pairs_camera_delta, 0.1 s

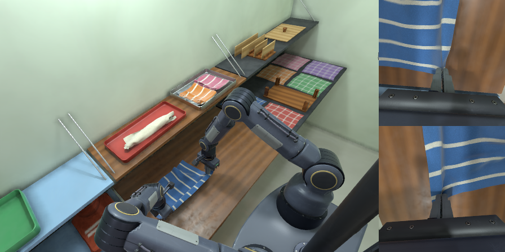R 98 242 1119, 4 75 66, -72 -44 54, 1. L -113 407 970, 13 68 72, 72 43 -54, 2. Base. Camera 1013, -10 -72 -69

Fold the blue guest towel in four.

R: position x=+5 y=+11 z=+5 rotation rx=-0.2 ry=+0.5 rz=-0.6 grip=-1 | L: position x=+5 y=+9 z=+5 rotation rx=-0.6 ry=+0.3 rz=-0.3 grip=-1 | base forward=+0 left=+0 turn_left=+0.0
